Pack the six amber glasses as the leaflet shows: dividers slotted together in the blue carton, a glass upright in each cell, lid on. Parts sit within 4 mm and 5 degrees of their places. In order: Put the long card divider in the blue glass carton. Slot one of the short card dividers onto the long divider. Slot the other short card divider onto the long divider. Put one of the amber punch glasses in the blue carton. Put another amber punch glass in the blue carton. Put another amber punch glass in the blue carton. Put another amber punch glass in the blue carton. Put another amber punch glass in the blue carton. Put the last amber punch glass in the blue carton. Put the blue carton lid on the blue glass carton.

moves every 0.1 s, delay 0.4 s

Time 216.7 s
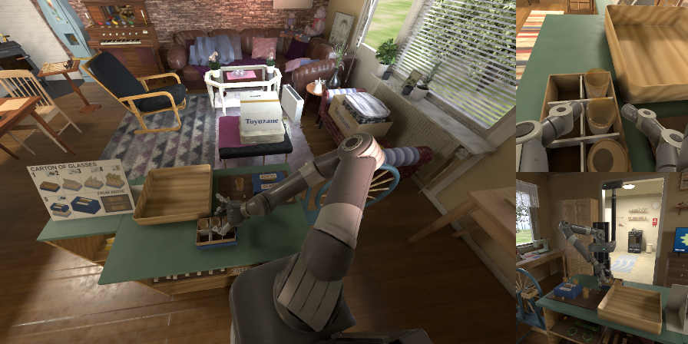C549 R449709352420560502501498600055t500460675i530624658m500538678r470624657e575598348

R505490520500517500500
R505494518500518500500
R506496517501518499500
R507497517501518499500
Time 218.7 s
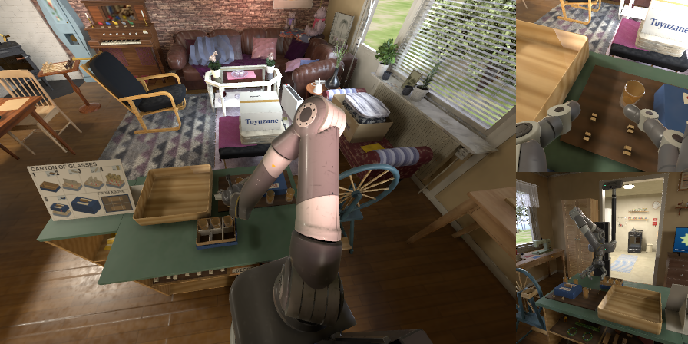C549 R463696388473563573593499536061t500457675i530624658m500541678r470624657e537570347

R503501509500518499500e479510506
R503502509500518500500e478510505
R503502509500518500500e479510504
R503501510499519500500e480511504
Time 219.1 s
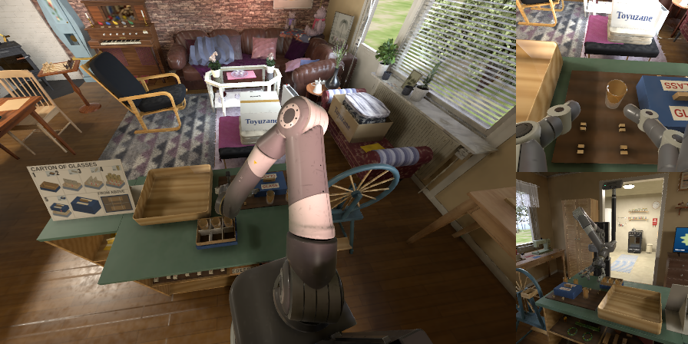C549 R466696393494563577600498509061t500457675i530624658m500541678r470624657e527570348

R502501511499518500500e480512504
R502502511500518499500e481514505
R502502512500518499500e482517506
R501502514500518500500e483518507
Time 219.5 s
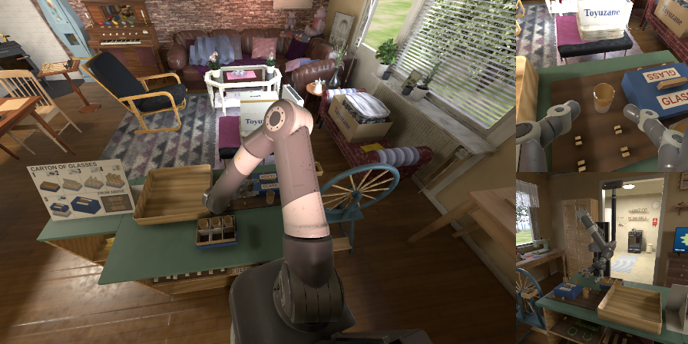C549 R468696399518564575597499478061t500457675i530624658m500541678r470624657e516573349

R501504517500515500500
R502507519500510500500
R502509515500506500500
R501509506
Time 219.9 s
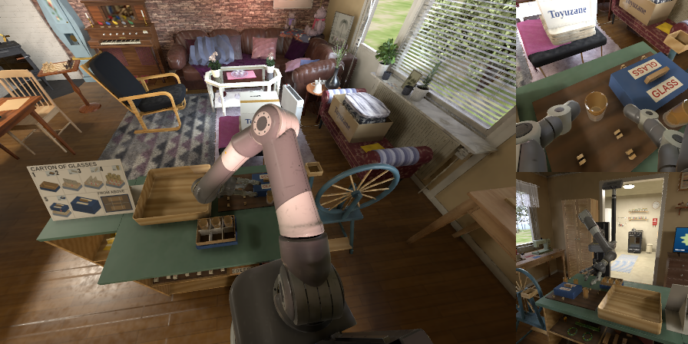C549 R470697405538564567587498452061t500457675i530624658m500541678r470624657e509577350

R501507501
hold
R500501499
hold
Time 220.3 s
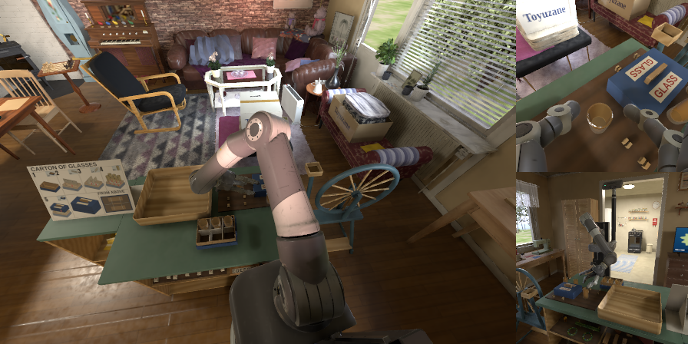C549 R470701411545564562582498442061t500457675i530624658m500541678r470624657e505583351

hold
R500506499
R501512499
R500515499e499519508
R499514499t500504500m500496500
